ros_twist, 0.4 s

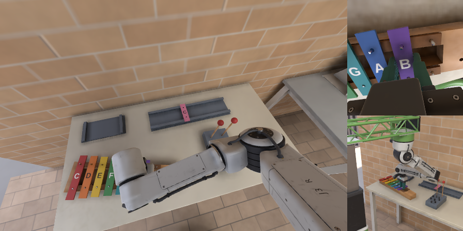R 565 317 838, 0 0 -100, 6 -100 0, 29. Base. Camera 509 198 1422, 51 3 -86, 5 -100 0

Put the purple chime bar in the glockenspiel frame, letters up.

twist: {linear: {x: 0.000, y: 0.000, z: -0.001}, angular: {x: 0.00, y: 0.00, z: 0.00}}
gripper: {position: 0.044}
cmd_vel: {linear: {x: 0.000, y: 0.000}, angular: {z: 0.000}}
